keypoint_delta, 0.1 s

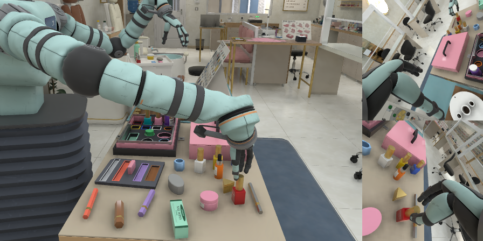R 147 382 672, -1 100 0, 50 0 86, 29, tips 13 19 105, 18 59 106, 3 61 106. L -27 157 1299, 0 100 0, -84 0 54, 81, tips 13 10 103, 18 -89 104, 3 -90 105. Base. Camera 466, 1 35 94, 100 -2 0

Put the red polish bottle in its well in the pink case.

R500515500506500508496500491t500505500i500494500m500494500 L500500500500500500500500500
